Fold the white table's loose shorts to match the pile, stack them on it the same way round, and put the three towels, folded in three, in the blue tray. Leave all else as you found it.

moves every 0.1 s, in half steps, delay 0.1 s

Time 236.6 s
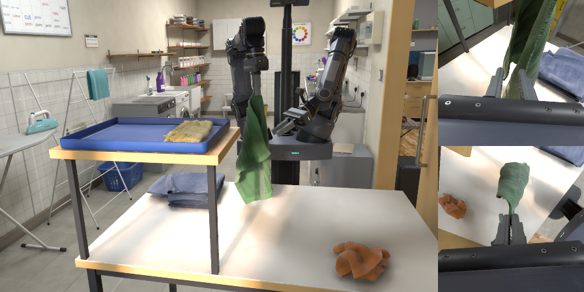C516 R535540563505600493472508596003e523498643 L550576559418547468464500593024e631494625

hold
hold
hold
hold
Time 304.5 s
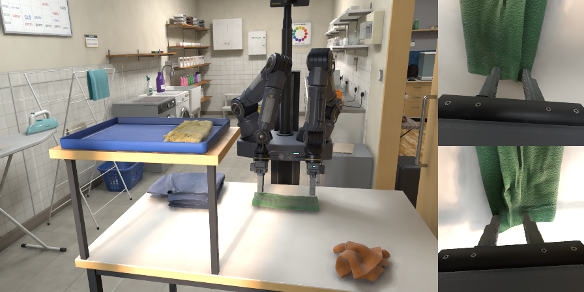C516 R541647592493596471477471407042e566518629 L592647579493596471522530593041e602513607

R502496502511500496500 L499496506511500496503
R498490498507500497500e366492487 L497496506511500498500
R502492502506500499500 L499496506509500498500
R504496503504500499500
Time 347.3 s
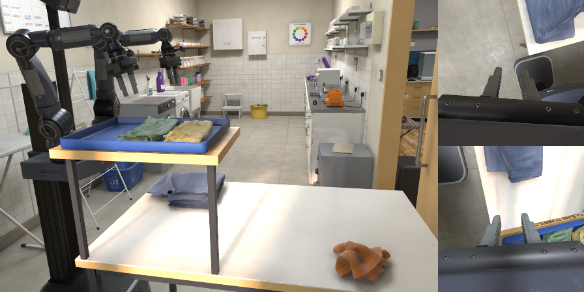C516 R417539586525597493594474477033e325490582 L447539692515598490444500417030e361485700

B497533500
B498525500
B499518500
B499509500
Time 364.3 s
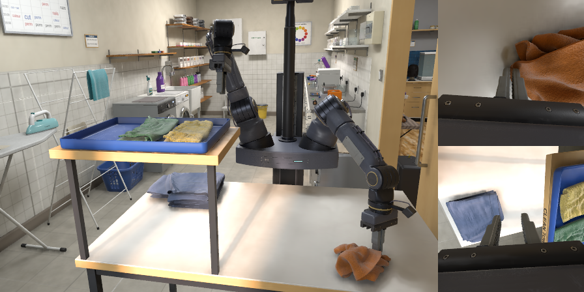C516 R502539572493597475475474407033e502490665 L617653484498600491412494453003e598555554

L500474502
L500464502500500500505
L497452504500500502505
L497444506500502500500
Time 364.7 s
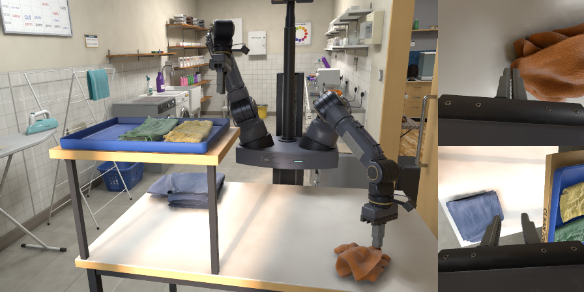C516 R502539572493597475475474407033e502490665 L616647484498600491412494453002e598552555

L495436507500508500500
L492434509502514498500
L492430509502520498500e493466515
L490432508502524498500
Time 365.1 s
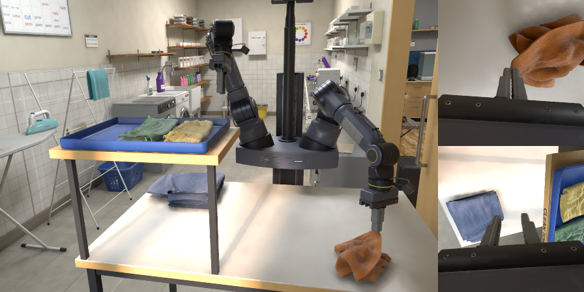C516 R502539572493597475475474407033e502490665 L615634485498600492409495459002e597543558

L490434510504524499500
L490434512505524497500
L490432510505526497500
L490432510504526499500
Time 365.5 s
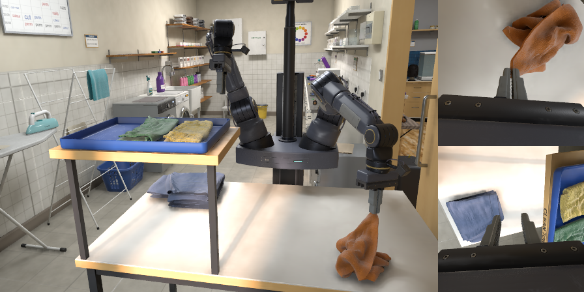C516 R502539572493597475475474407033e502490665 L613620487498600495403497476002e597535561

L492434511504524499500
L490434512503526496500
L487434514503526496500e497476516
L487434514504526499500e497480514
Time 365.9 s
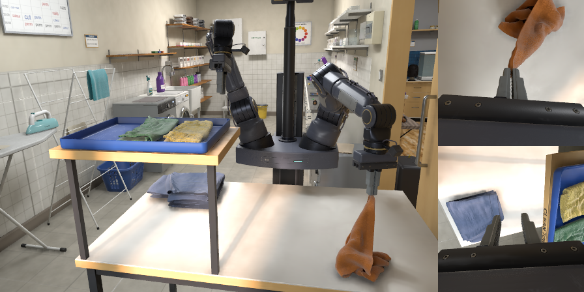C516 R502539572493597475475474407033e502490665 L610606489499600498400499495002e598528565

L487438514504526499500e502482513
L487446516505528497500
L484448517505530497500
L484450517504532499500
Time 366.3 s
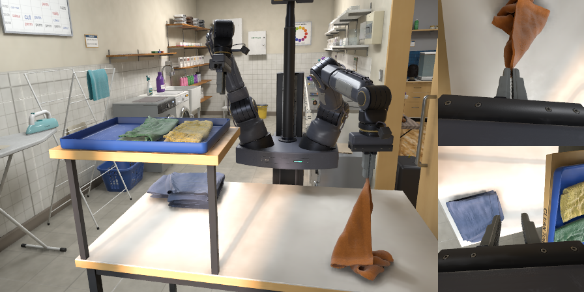C516 R502539572493597475475474407033e502490665 L607593492501600501401501515002e597523568

L484452517504532499500
L484454517505532497500
L484454517505532497500
L484454519503532496500
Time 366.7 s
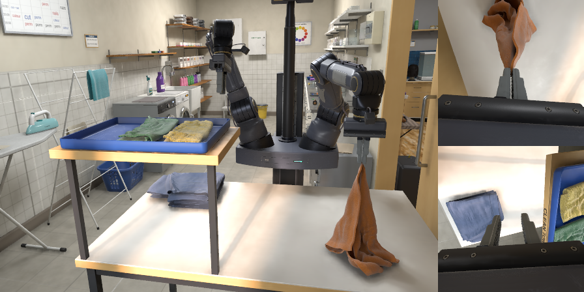C516 R502539572493597475475474407033e502490665 L603583495503600504407502538002e598519571

L482452519502532498500
L482454519504532499500
L484454517505530497500
L484454517505532497500
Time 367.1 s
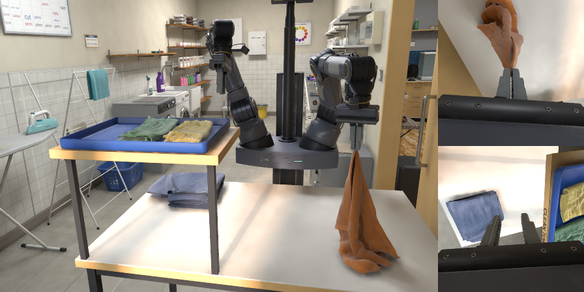C516 R502539572493597475475474407033e502490665 L600574498506600505419502558002e598516573

L484454519505532497500
L482456519504530499500e493496507
L482456521504530499500
L479458523503532496500
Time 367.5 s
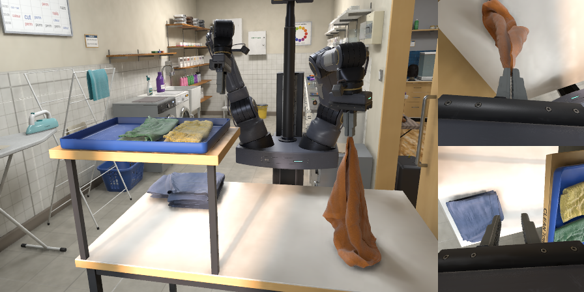C516 R502539572493597475475474407033e502490665 L596564502509599507434501575002e597514575

L479460525503532494500
L477464526503532494500
L476468528503530494500
L474470530501530494500
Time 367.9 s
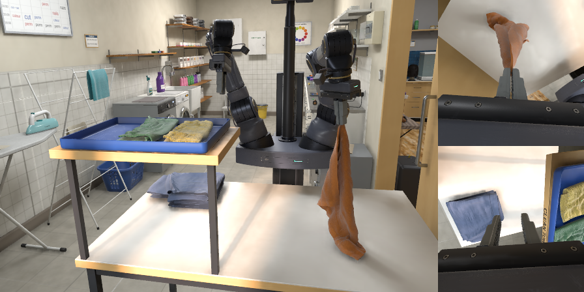C516 R502539572493597475475474407033e502490665 L591556506514599506454501589002e596512578

L474472530501530492500
L474474530501532492500
L474476532501532492500
L474476532500530492500
